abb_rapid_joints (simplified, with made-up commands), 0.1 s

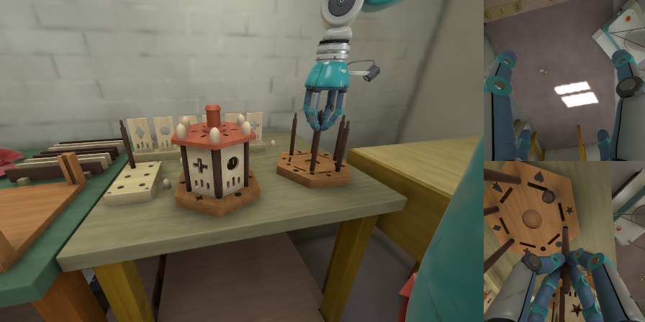R joints 54 113 -65 121 102 -70 -64, 316 -502 151, 1 1 -100, 5 100 1, 6, tips 0 -8 123, 11 0 123, 0 11 123, -9 0 123. L joints 83 87 -54 96 107 -109 122, 421 419 339, 0 1 -100, 0 -100 -1, 126, tips 0 73 123, 73 0 123, 0 -73 123, -73 0 123. Torso joints 426. Base. Head -45 24. Camera 141 -75 256, 64 -65 -42, -71 -70 -1
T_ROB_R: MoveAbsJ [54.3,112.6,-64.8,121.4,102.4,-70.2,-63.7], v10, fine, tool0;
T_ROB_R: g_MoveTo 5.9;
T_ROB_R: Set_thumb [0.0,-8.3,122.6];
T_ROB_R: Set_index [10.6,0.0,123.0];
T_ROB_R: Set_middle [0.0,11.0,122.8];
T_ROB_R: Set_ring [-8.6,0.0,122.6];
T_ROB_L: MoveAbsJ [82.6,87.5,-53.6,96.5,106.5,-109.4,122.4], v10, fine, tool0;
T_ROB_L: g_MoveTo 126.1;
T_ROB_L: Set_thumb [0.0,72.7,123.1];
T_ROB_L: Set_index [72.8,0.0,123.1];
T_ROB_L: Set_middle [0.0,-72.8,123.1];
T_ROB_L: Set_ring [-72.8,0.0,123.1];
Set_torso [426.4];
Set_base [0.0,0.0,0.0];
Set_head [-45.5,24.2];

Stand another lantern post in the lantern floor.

T_ROB_R: MoveAbsJ [53.4,111.9,-65.4,121.4,101.3,-68.9,-63.3], v60, fine, tool0;
T_ROB_R: g_MoveTo 0.0;
T_ROB_R: Set_thumb [0.0,7.6,112.3];
T_ROB_R: Set_index [-13.7,0.0,105.7];
T_ROB_R: Set_middle [0.0,-13.4,106.2];
T_ROB_R: Set_ring [15.5,0.0,105.3];
Set_head [-45.4,24.2];
